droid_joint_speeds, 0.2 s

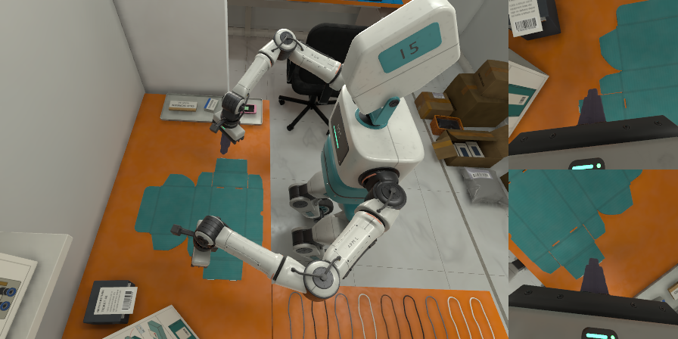R joints 111 19 -114 85 -75 70 16, 540 -77 871, 15 4 -99, 69 -72 8, 0. L joints 88 49 -88 77 -99 77 28, 608 343 834, 26 0 -97, -1 -100 -1, 0. Torso joints 268. Base. Camera 461 603 1793, -4 -54 -84, -100 -1 5

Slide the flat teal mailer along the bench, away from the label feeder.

[-0.17, -0.29, -0.17, -0.41, -0.15, -0.24, 1.37, 1.00, -0.03, 0.00, -0.01, 0.00, -0.02, -0.03, 0.01, 1.00, 0.000, 0.000, 0.000, 0.00]
